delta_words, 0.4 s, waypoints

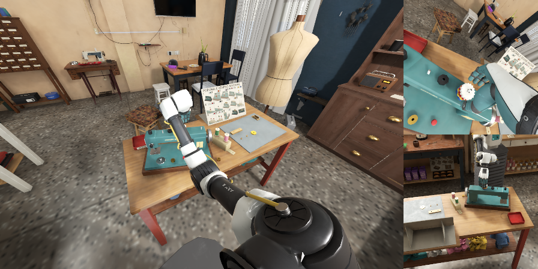R -104 441 606, 1 100 0, -17 0 99, 54, tips 15 12 125, 21 81 125, 4 81 125, -12 82 122, -27 84 109. Base. Head -39 38. Camera 682, 1 64 77, 100 -2 0

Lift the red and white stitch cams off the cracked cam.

R down 16 tipaway 0 close 23t500512500i500488500m500488500r500488500l500488500 B500500500
